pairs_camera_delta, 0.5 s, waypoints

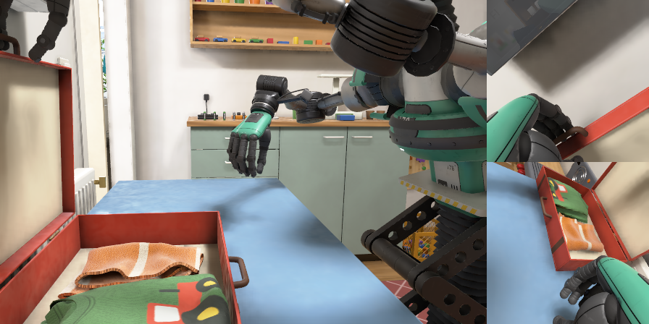R 28 18 878, 0 99 17, -53 14 -84, 23, tips 15 28 124, 21 65 125, 4 65 125, -13 66 121, -28 68 109. L -293 -153 492, -31 94 12, 94 29 19, 26, tips 15 -25 124, 21 -67 125, 4 -67 125, -12 -74 122, -27 -72 109. Base. Camera 304, 1 -99 -17

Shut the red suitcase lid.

R: position x=+0 y=+0 z=+0 grip=-1 thumb thumb_x=+0 thumb_y=+0 thumb_z=+0 index index_x=+0 index_y=+1 index_z=+0 middle middle_x=+0 middle_y=+0 middle_z=+0 ring ring_x=+0 ring_y=+1 ring_z=+0 little little_x=+0 little_y=+0 little_z=+0 | L: position x=+1 y=-5 z=+0 rotation rx=-0.2 ry=+0.2 rz=-0.9 grip=-16 thumb thumb_x=+0 thumb_y=-8 thumb_z=+0 index index_x=+0 index_y=+10 index_z=+0 middle middle_x=+0 middle_y=+9 middle_z=+0 ring ring_x=+0 ring_y=+0 ring_z=+0 little little_x=+0 little_y=+9 little_z=+0 | base forward=+0 left=+0 turn_left=+0.0
